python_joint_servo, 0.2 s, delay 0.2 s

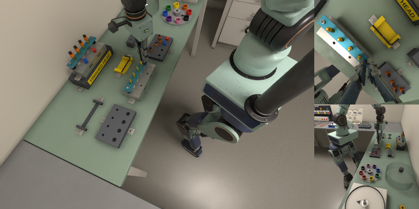R joints -80 32 -58 122 39 46 92, 367 209 941, 0 1 -100, 100 -9 0, 7. Torso joints 376. Camera -26 465 1430, 35 -27 -90, -68 -73 -5
arm.servo_j([-1.388, 0.566, -1.006, 2.135, 0.689, 0.805, 1.601])
arm.gripper.move(0.007)
torso.move(0.376)

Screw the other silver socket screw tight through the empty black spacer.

arm.servo_j([-1.429, 0.611, -1.069, 2.132, 0.749, 0.839, 1.841])
arm.gripper.move(0.022)
